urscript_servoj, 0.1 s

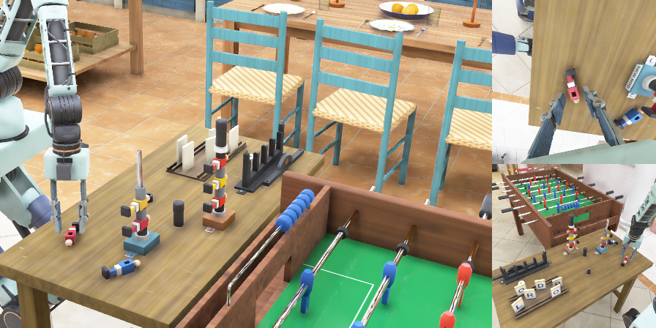R joints -3 25 -33 128 20 26 22, 375 -200 50, 5 -12 -99, 92 40 0, 43. Torso joints 256. Base. Camera 1251 -1414 931, -30 85 -44, 93 36 4
servoj([-0.0455, 0.4394, -0.5776, 2.2351, 0.3448, 0.4542, 0.3770])
rq_move(175)
set_torso([0.256])
set_base([0.000, 0.000, 0.0000])

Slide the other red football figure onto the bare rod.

servoj([-0.0021, 0.4802, -0.5325, 2.2378, 0.3857, 0.4087, 0.3475])
